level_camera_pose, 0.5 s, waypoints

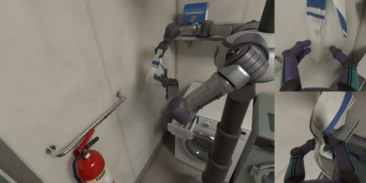R 84 320 868, -49 83 27, 67 55 -49, 0, tips 0 -6 95, 8 3 97, -8 7 95. L 78 419 797, -30 9 95, 93 25 27, 30, tips 0 21 96, 8 -21 97, -8 -21 97. Camera 1803, -7 54 84, 99 13 0
R521580467451583527567555451000t500500500i500500500m500500500 L519605449470509595593525527030t500500500i500500500m500500500

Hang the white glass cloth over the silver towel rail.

Rt500529474i500472478m500478486 L515618454470508595593526527031t500501500m500499500
